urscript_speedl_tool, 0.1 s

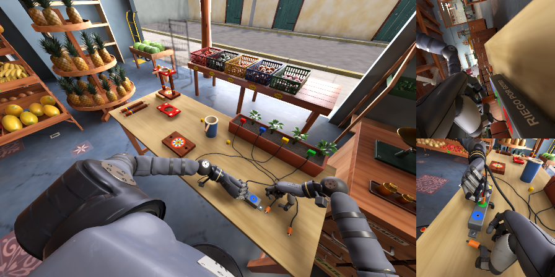R 285 628 211, -32 89 -31, -69 0 72, 16, tips 17 25 106, 17 69 108, 6 44 75, -10 40 66, -21 39 60. L 174 618 273, 86 44 25, -31 8 95, 2, tips 17 -34 106, 19 -58 108, 7 -45 63, -10 -43 56, -22 -42 51. Base. Camera 1478, 0 72 69, 100 0 0

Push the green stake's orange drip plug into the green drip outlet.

speedl(in_tool([0.000, 0.000, 0.000, 0.00, 0.00, 0.00]), a=5) # right
rq_move(213) # right
set_thumb([0.000, 0.000, 0.000]) # right
set_index([0.000, 0.000, 0.000]) # right
set_middle([0.000, 0.000, 0.000]) # right
set_ring([0.000, 0.000, 0.000]) # right
set_little([0.000, 0.000, 0.000]) # right
speedl(in_tool([0.012, 0.001, 0.007, 0.06, 0.03, -0.11]), a=5) # left
rq_move(255) # left
set_thumb([0.005, -0.040, -0.024]) # left
set_index([0.005, 0.036, -0.030]) # left
set_middle([0.000, 0.000, 0.000]) # left
set_ring([0.000, 0.000, 0.000]) # left
set_little([0.000, 0.000, 0.000]) # left
set_base([0.000, 0.000, 0.00])
